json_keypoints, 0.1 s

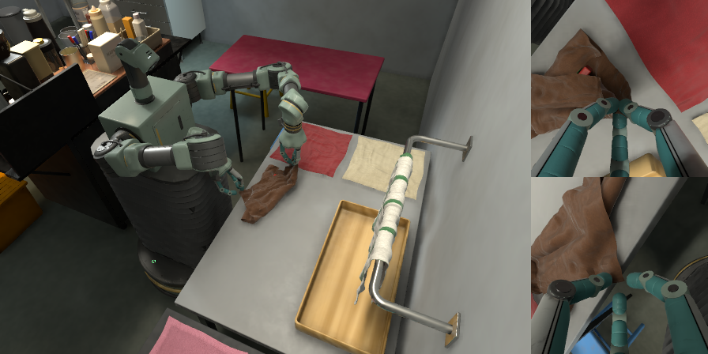R 356 -15 799, 57 0 -82, -82 0 -57, 21, tips 0 -19 147, 16 9 146, -16 9 147. L 521 127 878, 0 0 -100, 19 98 0, 0, tips 0 7 149, 8 -4 149, -8 -4 150. Base. Camera 839 -732 1769, -31 61 -73, 91 41 -4
{"right": {"points": [287.6, -14.1, 897.4, 373.0, -14.4, 810.7, 339.3, -14.6, 787.3], "thumb": [0.0, -18.9, 146.7], "index": [16.0, 9.3, 146.3], "middle": [-15.8, 9.1, 146.5]}, "left": {"points": [520.8, 126.7, 997.9, 523.1, 136.7, 877.9, 519.2, 116.7, 877.9], "thumb": [0.0, 7.3, 149.0], "index": [7.7, -3.7, 149.5], "middle": [-7.7, -4.0, 149.6]}, "base": [0.0, 0.0, 0.000]}

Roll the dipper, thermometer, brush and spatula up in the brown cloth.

{"right": {"points": [287.6, -13.1, 898.3, 376.8, -13.4, 814.2, 335.7, -13.6, 785.6], "thumb": [0.0, -21.9, 146.7], "index": [19.0, 11.3, 146.3], "middle": [-18.8, 11.1, 146.5]}, "left": {"points": [512.2, 121.7, 998.5, 515.3, 136.5, 878.5, 509.4, 106.8, 878.5], "thumb": [0.0, -9.4, 140.1], "index": [-13.2, 7.3, 136.5], "middle": [13.2, 7.0, 136.7]}}
